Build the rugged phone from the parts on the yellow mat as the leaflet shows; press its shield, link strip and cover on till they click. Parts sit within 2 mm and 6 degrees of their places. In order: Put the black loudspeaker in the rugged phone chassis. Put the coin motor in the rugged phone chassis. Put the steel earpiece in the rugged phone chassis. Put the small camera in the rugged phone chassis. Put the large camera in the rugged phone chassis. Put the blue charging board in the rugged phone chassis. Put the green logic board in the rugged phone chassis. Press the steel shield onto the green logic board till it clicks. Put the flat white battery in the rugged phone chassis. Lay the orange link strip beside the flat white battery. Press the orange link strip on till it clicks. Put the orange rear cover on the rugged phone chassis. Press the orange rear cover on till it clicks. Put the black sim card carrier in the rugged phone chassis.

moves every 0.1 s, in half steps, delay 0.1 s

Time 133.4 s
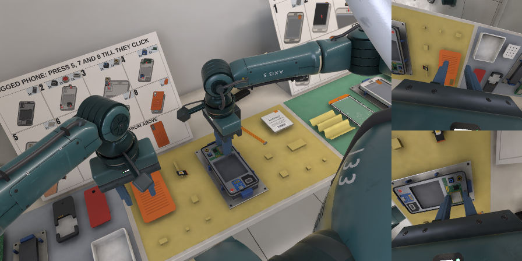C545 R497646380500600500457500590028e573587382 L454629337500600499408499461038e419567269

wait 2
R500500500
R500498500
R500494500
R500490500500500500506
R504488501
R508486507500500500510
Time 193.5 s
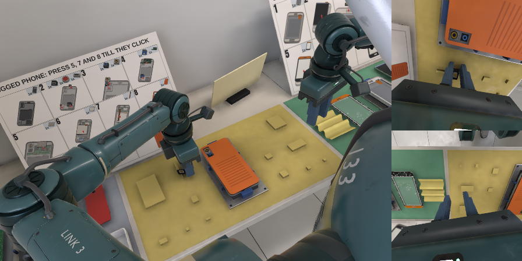C545 R555631382500600500422501437030e630574380 L473652368503600501542500409016e436582304

L503466503
L509460505e499476504
L514462507501500498500e503476510
L524464511501500496500
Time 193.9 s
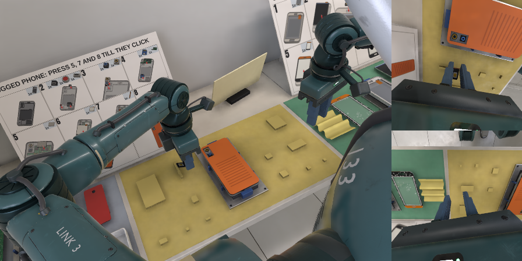C545 R555631382500600500422501437030e630574380 L474645368503600501542500409016e436579304

L541478517504500489500
L553492524508502484500
L557500525509502480500
L558502528510500478500
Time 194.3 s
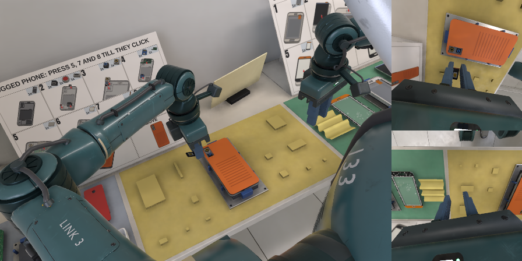C545 R555631382500600500422501437030e630574380 L483641373512599506541500409016e439579307

L560504528510500478500
L561502531509500480500
L561500531510500478500e520514516
L559500530510500478500e519516513
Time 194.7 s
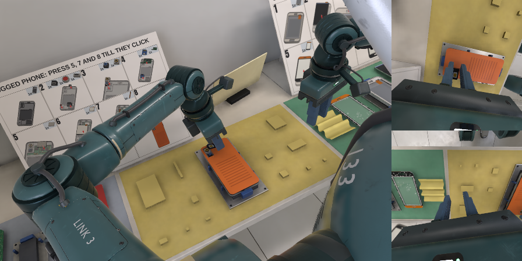C545 R555631382500600500422501437030e630574380 L497641379528595513541500409016e443584310

L559498530509502480500
L558498528509502480500
L544506520508500484500
L526516512506500489500
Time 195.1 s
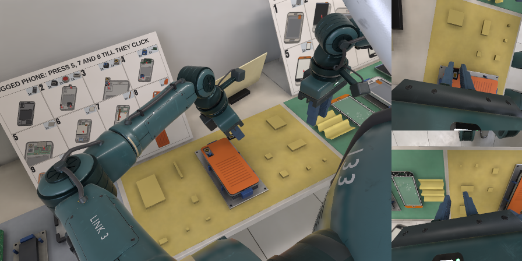C545 R555631382500600500422501437030e630574380 L509641386542589519540500408016e447588313

L509524505
L499526502
L496522499
L494518498
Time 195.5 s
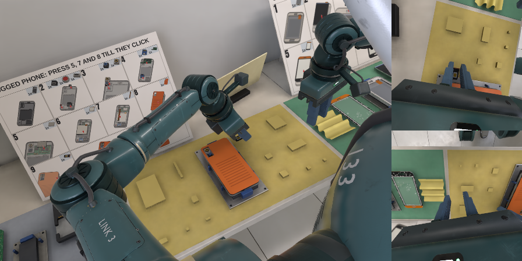C545 R555631382500600500422501437030e630574380 L511646387545587520540500408016e448591312

L492514497
L492510497
L494506498
L496504499
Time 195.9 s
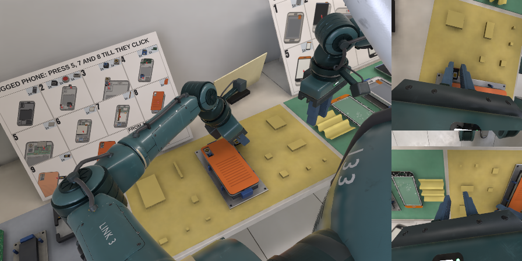C545 R555631382500600500422501437030e630574380 L510649386545587520540500408016e448593312

hold
L498500499
hold
hold
hold
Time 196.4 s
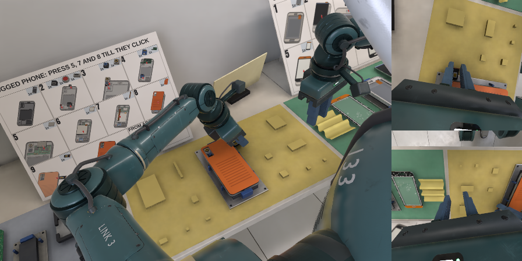C545 R555631382500600500422501437030e630574380 L509649386545587520540500408016e447593311

L500498500
L501498498
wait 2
L498502499
hold
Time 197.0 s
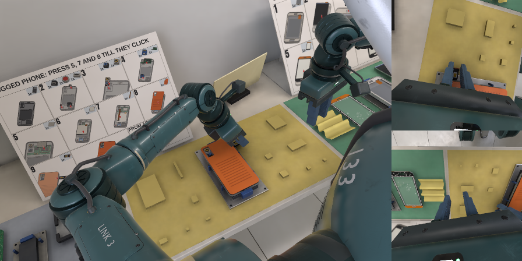C545 R555631382500600500422501437030e630574380 L509649386545587520540501408016e447593311

L498500499
hold
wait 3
L497500501
L496500499
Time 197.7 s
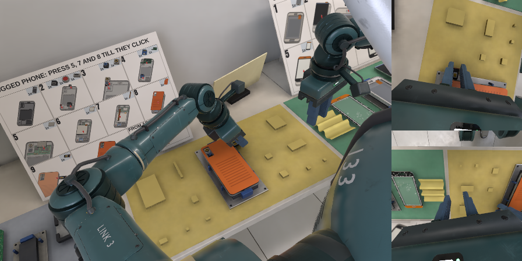C545 R555631382500600500422501437030e630574380 L509649386545587520540500408016e447593311

L496500499
hold
L498500499
hold
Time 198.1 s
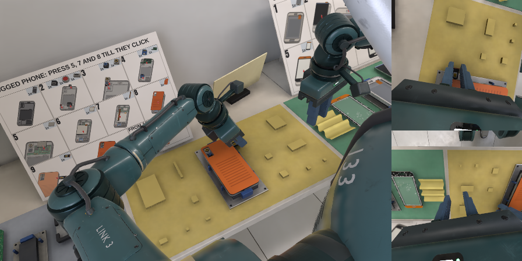C545 R555631382500600500422501437030e630574380 L508649385545587520540501408016e447593310

hold
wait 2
L498500499
L499502497
L499502497
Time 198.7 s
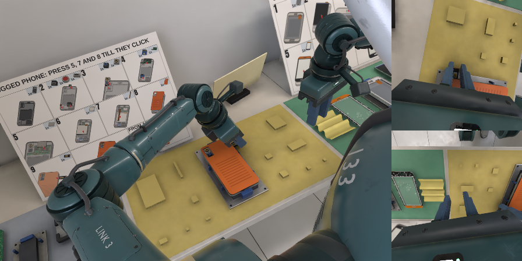C545 R555631382500600500422501437030e630574380 L508649385545587520540501408016e446593310

L496502499
L494502498
L494502498
L494500498
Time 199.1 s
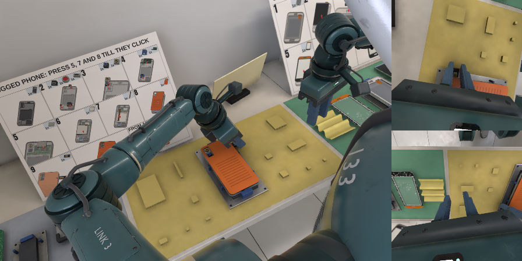C545 R555631382500600500422501437030e630574380 L507649385545587520540501408016e446593310

L493500495
L495500496
L496500499
L498502499
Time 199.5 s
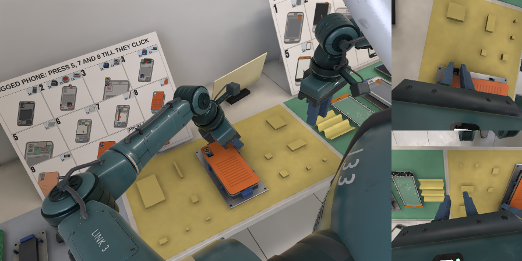C545 R555631382500600500422501437030e630574380 L506649384545587520540501408016e445593309

hold
hold
L500502500500500500508
hold
hold
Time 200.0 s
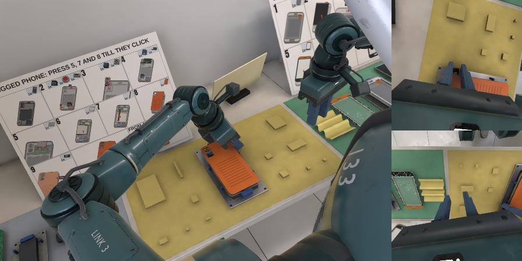C545 R555631382500600500422501437030e630574380 L506650384545587520540500408022e445593309

L500498500
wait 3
L502500501499500502500
L503500503498498506500
L503500503497498508500
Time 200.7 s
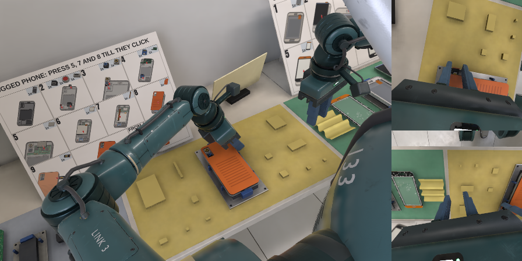C545 R555631382500600500422501437030e630574380 L506649384543588520541501409024e446593309

L504500501495500509500
L506500502494500511500
L507500505493500512500e518480521
L507500505495498513500
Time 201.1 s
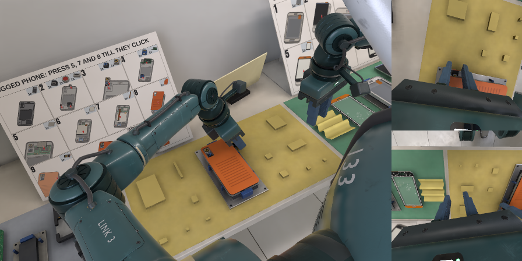C545 R555631382500600500422501437030e630574380 L507649385537591517541500409024e448591312

L508502503495498513497
L504504501491500518500
L504502501487500523497
L504502501488500527500
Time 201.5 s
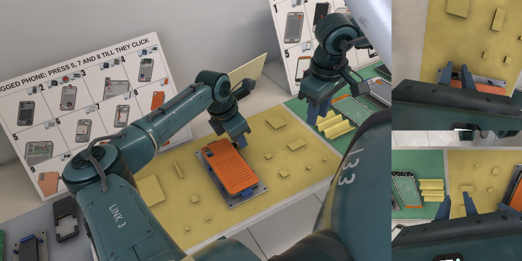C545 R555631382500600500422501437030e630574380 L508650385523597510542499409018e455586319

L502504501487500529497
L498502499487500529500
L498500499488500527497
L500500500490500522500
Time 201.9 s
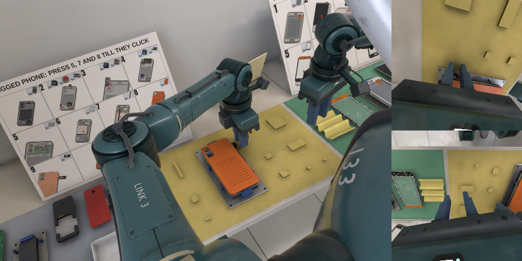C545 R555631382500600500422501437030e630574380 L508650385505600502542500409012e463583324

L500500500494500515497
L501502498497500508500
L501500498499500502497
hold
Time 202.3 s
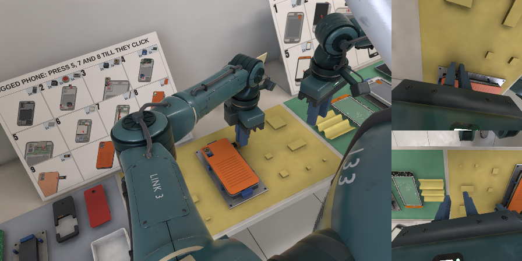C545 R555631382500600500422501437030e630574380 L508650385495600498542500409001e469582327

hold
L498502499500500500497
hold
L496502499
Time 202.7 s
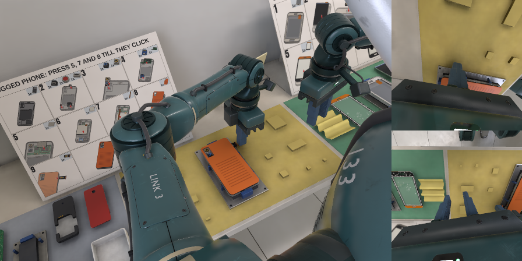C545 R555631382500600500422501437030e630574380 L508650385495600498542500409000e469582327

L496500499
L494498498
L494498498
L494500498
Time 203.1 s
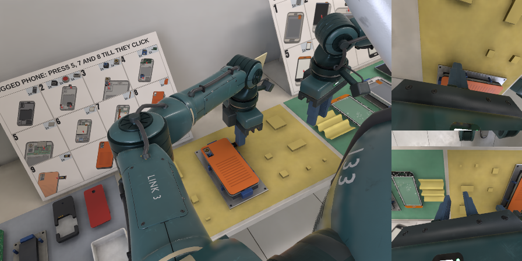C545 R555631382500600500422501437030e630574380 L507650385495600498542500409000e468582327

L496502499
L496502499
L494500498
L495498496
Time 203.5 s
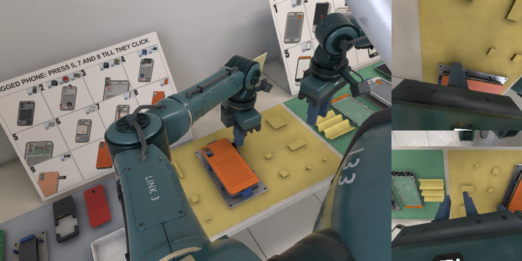C545 R555631382500600500422501437030e630574380 L506650384495600498542500409000e467582326

L495498496
L494500498
L494500500e497492501
L496502499
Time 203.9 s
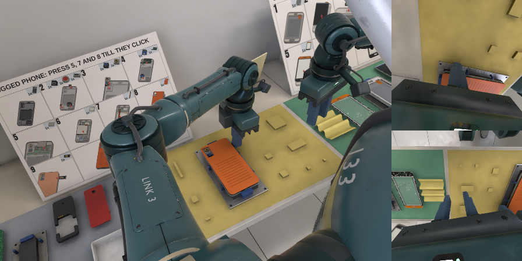C545 R555631382500600500422501437030e630574380 L505650384495600498542500409000e466582326

L496502499
L497502497
L495500496
hold
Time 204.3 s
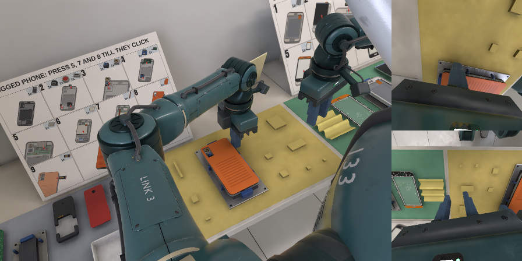C545 R555631382500600500422501437030e630574380 L504650383495600498542500409000e464581326

L494498498
hold
hold
L494500498
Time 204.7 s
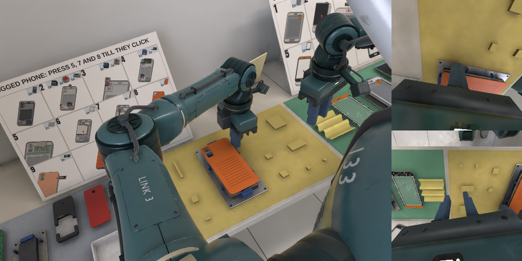C545 R555631382500600500422500437030e630574380 L504650383496600498542500409000e464581325

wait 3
L496500499
L498500499
L502500501499498502514
L508496503500498500510
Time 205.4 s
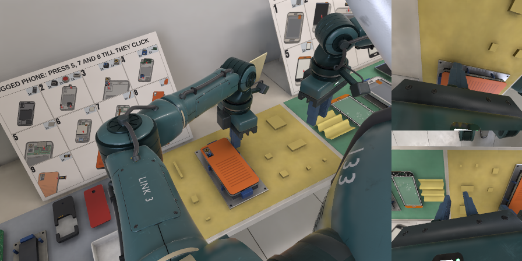C545 R555631382500600500422501437030e630574380 L504650383495600498542500409000e464581325

L511490506501500498523
L511480506501500498500
L509472505501500498528
L506460502501500496500
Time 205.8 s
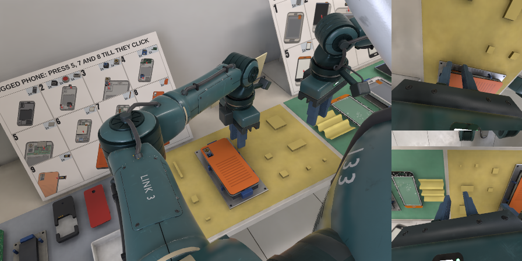C545 R555631382500600500422501437030e630574380 L506646384497600498542500409033e465579326

L502454501502500494528
L500454500502500494500
L500458500501500496519
L502466501501500496500
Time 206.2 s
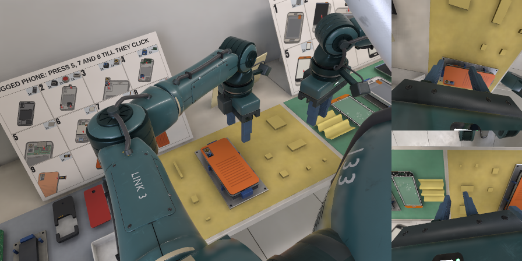C545 R555631382500600500422501437030e630574380 L506636384500600500542500409069e463575325

L503474503
hold
L502496501
hold
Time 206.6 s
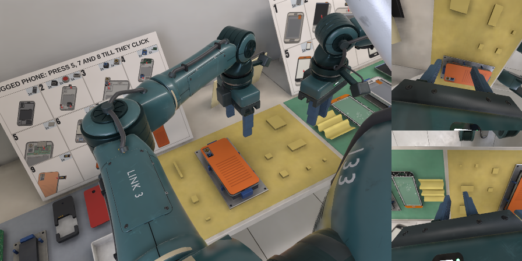C545 R555631382500600500422501437030e630574380 L507633385501600500542500409070e462574325

L500500500
L498498499
L496490499e494486498
L493476495
L490462492
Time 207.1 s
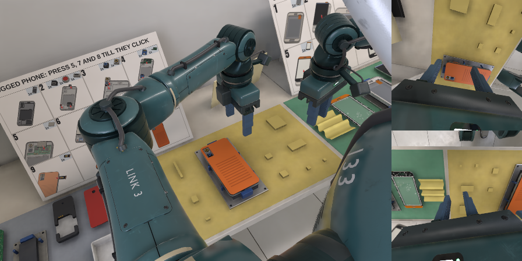C545 R555631382500600500422501437030e630574380 L506630384501600501542500409070e461572325

L487452489
L487448489
L487450489
L492458493
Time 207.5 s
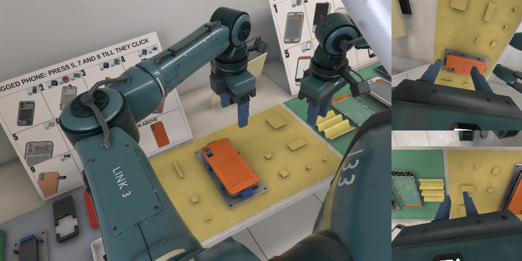C545 R555631382500600500422501437030e630574380 L503620382501600501542500409070e458567323

L495468496
L496482499
L498494499
hold
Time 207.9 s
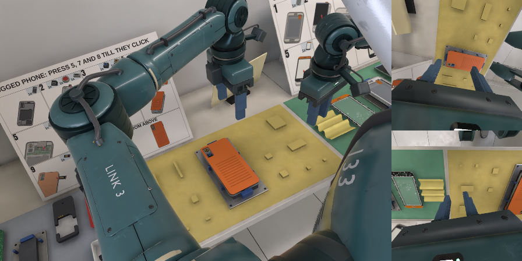C545 R555631382500600500422501437030e630574380 L502615381501600500542500409070e457564323

hold
hold
hold
hold
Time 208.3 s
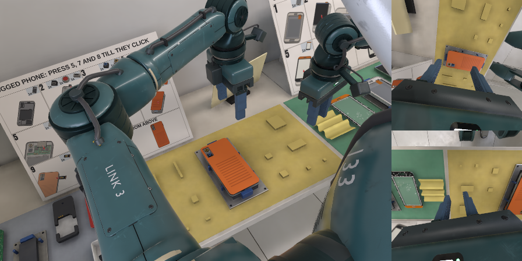C545 R555631382500600500422501437030e630574380 L502615381501600500542500409070e457564323

hold
hold
hold
hold
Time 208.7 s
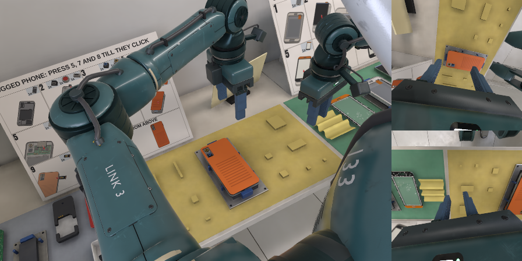C545 R555631382500600500422501437030e630574380 L502615381501600500542500409070e457565323

done
